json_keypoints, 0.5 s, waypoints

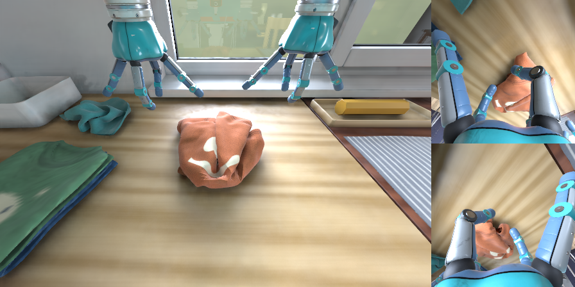R 482 -156 119, -1 0 -100, -100 7 1, 40, tips 0 -27 123, 96 0 108, 0 27 123, -93 0 112. L 461 126 114, 2 0 -100, 100 0 2, 40, tips 0 26 123, 94 0 110, 0 -27 123, -93 0 111. Base. Head 0 42. Camera 161 0 257, 74 0 -67, 0 -100 0
{"right": {"points": [482.8, -156.1, 239.3, 511.4, -158.3, 119.0, 451.6, -154.0, 119.6], "thumb": [0.0, -26.8, 123.1], "index": [96.1, 0.0, 108.4], "middle": [0.0, 26.5, 123.4], "ring": [-92.8, 0.0, 111.5]}, "left": {"points": [459.1, 126.0, 234.4, 491.2, 126.3, 114.9, 431.5, 126.4, 113.8], "thumb": [0.0, 26.5, 123.1], "index": [94.2, 0.0, 110.4], "middle": [0.0, -26.6, 123.2], "ring": [-93.4, 0.0, 111.0]}, "base": [0.0, 0.0, 0.000], "head": [0.002, 0.734]}

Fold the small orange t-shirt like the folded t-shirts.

{"right": {"points": [498.7, -146.6, 237.2, 528.5, -145.9, 117.2, 468.8, -146.0, 117.2], "thumb": [0.0, -28.1, 123.1], "index": [96.4, 0.0, 108.1], "middle": [0.0, 26.9, 123.3], "ring": [-96.5, 0.0, 107.8]}, "left": {"points": [491.3, 149.4, 234.3, 520.4, 149.5, 114.1, 460.7, 149.6, 114.5], "thumb": [0.0, 25.7, 123.1], "index": [96.6, 0.0, 107.9], "middle": [0.0, -26.1, 123.1], "ring": [-95.8, 0.0, 108.9]}, "head": [0.000, 0.734]}
